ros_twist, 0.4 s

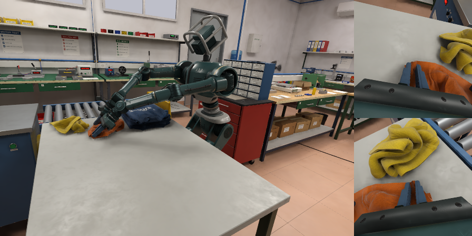R 712 -163 819, 62 -20 -76, -28 -96 2, 13. L 747 11 819, 73 -6 -69, -8 -100 0, 13. Base. Camera 871 1061 1274, -49 -81 -33, -86 50 6

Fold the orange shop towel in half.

right_twist: {linear: {x: 0.003, y: 0.007, z: -0.001}, angular: {x: 0.01, y: 0.00, z: 0.00}}
right_gripper: {position: 0.006}
left_twist: {linear: {x: -0.001, y: -0.007, z: 0.000}, angular: {x: -0.01, y: 0.01, z: 0.00}}
left_gripper: {position: 0.007}
cmd_vel: {linear: {x: 0.000, y: 0.000}, angular: {z: 0.000}}
